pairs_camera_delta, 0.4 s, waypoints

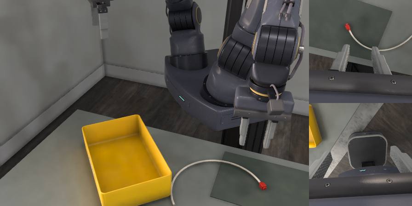R -157 -217 932, 0 85 53, -34 -50 80, 110. L 222 83 719, -1 84 54, -98 -11 16, 40. Camera 581, 0 -85 -53

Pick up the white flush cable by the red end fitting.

R: position x=+0 y=+0 z=+0 rotation rx=+0.1 ry=+0.0 rz=+0.0 | L: position x=+33 y=+83 z=+26 rotation rx=-0.2 ry=-22.1 rz=-14.3
